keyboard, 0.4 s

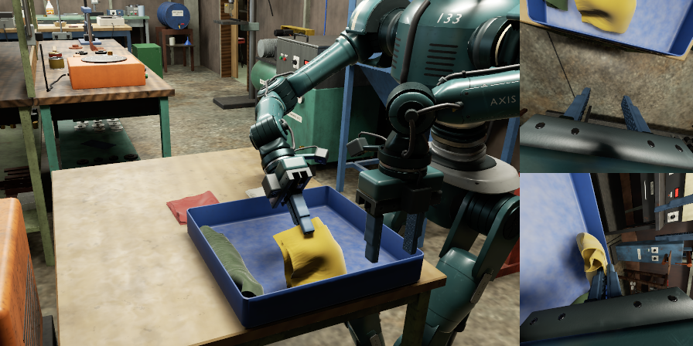R 88 403 745, 32 62 -72, 24 -79 -57, 4. L 198 354 598, 0 100 -1, 93 1 38, 57. Base. Camera 518, 1 37 93, 100 -2 0

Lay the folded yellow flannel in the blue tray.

R> a6 f22 w16
